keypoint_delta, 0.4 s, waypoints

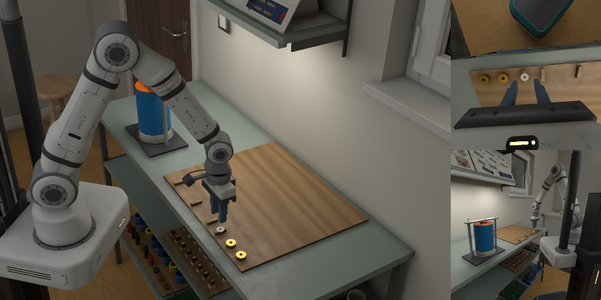R -15 1020 1242, 0 100 1, -50 -1 87, 34. Base. Camera 1099, 0 54 84, 100 0 0

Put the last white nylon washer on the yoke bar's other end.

R505507493500500498500501498 B500500500
